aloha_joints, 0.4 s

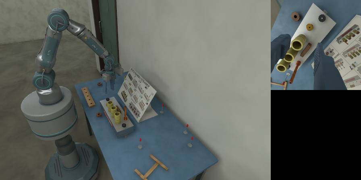R joints 15 21 122 -1 37 56, 458 -113 240, 0 -1 -100, 94 33 0, 58. Torso joints 271. Base. Camera 113 -1123 1009, 39 70 -60, 88 -47 1
[0.253, 0.360, 2.129, -0.010, 0.644, 0.985, 0.64, 0.271, 0.000, 0.000, 0.000]

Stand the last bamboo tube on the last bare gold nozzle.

[0.044, 0.414, 2.028, -0.004, 0.691, 1.256, 0.64, 0.271, 0.000, 0.000, 0.000]
